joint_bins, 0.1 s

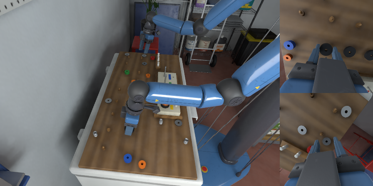R joints 23 29 68 13 -90 -64, 604 -386 68, 18 16 -97, 66 -75 0, 48. L joints 7 23 74 1 -88 -7, 612 275 55, 17 0 -99, 0 -100 0, 43. Torso joints 775. Base. Camera 541 684 654, 5 -72 -69, -100 -10 2

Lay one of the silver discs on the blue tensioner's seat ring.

128 128 128 128 128 128 130 128 128 134 128 123 129 100 128 128 128 128
